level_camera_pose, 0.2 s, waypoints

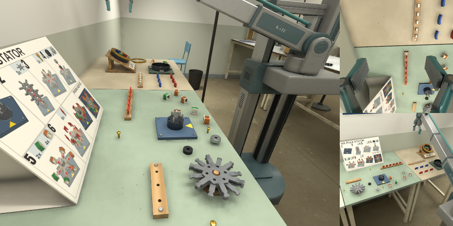R -243 3 1024, 0 100 0, 99 0 14, 89. Camera 1204, 3 47 88, 100 -7 0
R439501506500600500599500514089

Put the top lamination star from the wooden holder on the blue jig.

R444504497500600500599500514079
